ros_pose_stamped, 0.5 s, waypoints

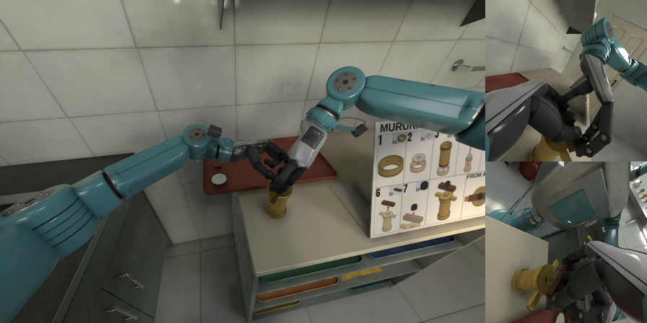R 469 -171 151, 24 28 -93, -76 65 0, 80, tips 13 0 126, 25 91 128, 6 99 126. L 475 -165 163, -73 -59 -34, -62 78 -1, 28, tips 16 -17 124, 15 -75 125, 7 -44 74. Base. Head -10 40. Camera 183 -15 456, 75 -13 -64, -17 -98 0
right_pose: {position: {x: 0.4695, y: -0.1713, z: 0.1508}, orientation: {x: -0.411, y: 0.892, z: 0.079, w: 0.172}}
right_gripper: {position: 0.0797}
right_thumb: {thumb_x: 0.0135, thumb_y: 0.0004, thumb_z: 0.1260}
right_index: {index_x: 0.0250, index_y: 0.0910, index_z: 0.1280}
right_middle: {middle_x: 0.0064, middle_y: 0.0993, middle_z: 0.1256}
left_pose: {position: {x: 0.4749, y: -0.1654, z: 0.1627}, orientation: {x: 0.269, y: -0.774, z: 0.192, w: 0.539}}
left_gripper: {position: 0.0279}
left_thumb: {thumb_x: 0.0156, thumb_y: -0.0165, thumb_z: 0.1241}
left_index: {index_x: 0.0155, index_y: -0.0754, index_z: 0.1250}
left_middle: {middle_x: 0.0066, middle_y: -0.0435, middle_z: 0.0739}
base: {forward: 0.0000, left: 0.0000, turn_left: 0.000}
head: {pan: -0.175, tilt: 0.699}

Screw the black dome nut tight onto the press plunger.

right_pose: {position: {x: 0.4694, y: -0.1706, z: 0.1508}, orientation: {x: -0.411, y: 0.892, z: 0.079, w: 0.173}}
right_gripper: {position: 0.0650}
right_thumb: {thumb_x: 0.0145, thumb_y: 0.0304, thumb_z: 0.1260}
right_index: {index_x: 0.0200, index_y: 0.0870, index_z: 0.1280}
right_middle: {middle_x: 0.0084, middle_y: 0.0746, middle_z: 0.1236}
left_pose: {position: {x: 0.5057, y: -0.1357, z: 0.1769}, orientation: {x: 0.283, y: -0.769, z: 0.202, w: 0.536}}
left_gripper: {position: 0.0284}
left_thumb: {thumb_x: 0.0157, thumb_y: -0.0167, thumb_z: 0.1241}
left_index: {index_x: 0.0146, index_y: -0.0762, index_z: 0.1248}
left_middle: {middle_x: 0.0066, middle_y: -0.0436, middle_z: 0.0742}
